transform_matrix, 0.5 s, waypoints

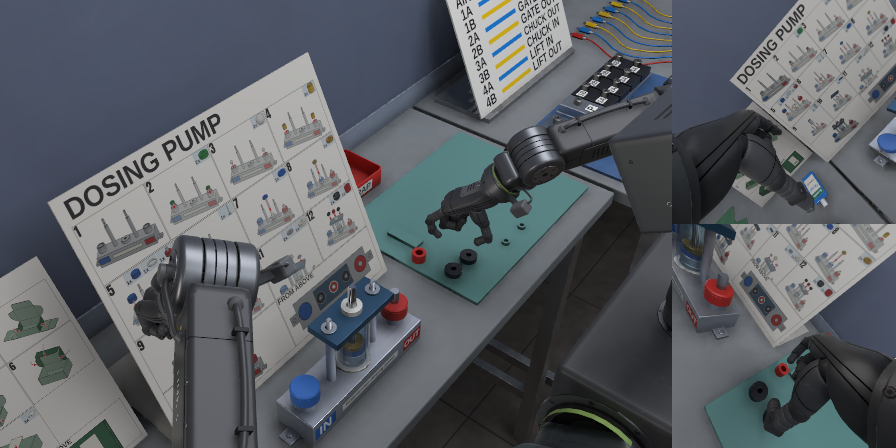R 448 -232 86, -2 7 -100, 91 41 1, 34, tips 12 7 93, 13 72 93, 5 36 62, -9 33 56, -18 33 50. L 466 288 303, 0 0 -100, -99 15 0, 60, tips 13 11 103, 13 -87 104, 5 -37 62, -9 -34 56, -18 -33 50. Base. Camera -7 587 934, 50 -56 -66, -76 -65 -2
right matrix: -0.408 0.913 -0.024 0.448 0.910 0.408 0.067 -0.232 0.071 0.006 -0.997 0.086; gripper: 0.034; thumb: 0.012 0.007 0.093; index: 0.013 0.072 0.093; middle: 0.005 0.036 0.062; ring: -0.009 0.033 0.056; little: -0.018 0.033 0.050
left matrix: -0.155 -0.988 0.000 0.466 -0.988 0.155 -0.003 0.288 0.003 0.000 -1.000 0.303; gripper: 0.060; thumb: 0.013 0.011 0.103; index: 0.013 -0.087 0.104; middle: 0.005 -0.037 0.062; ring: -0.009 -0.034 0.056; little: -0.018 -0.033 0.050
base: 0.000 0.000 0.000

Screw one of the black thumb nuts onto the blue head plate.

right matrix: -0.435 0.901 -0.003 0.447 0.901 0.435 0.002 -0.276 0.003 -0.002 -1.000 0.055; middle: 0.005 0.037 0.062; ring: -0.009 0.033 0.055; little: -0.017 0.033 0.050
left matrix: -0.154 -0.988 -0.001 0.466 -0.988 0.154 -0.004 0.288 0.004 0.000 -1.000 0.303; thumb: 0.013 0.010 0.103; index: 0.013 -0.089 0.104; little: -0.018 -0.032 0.050
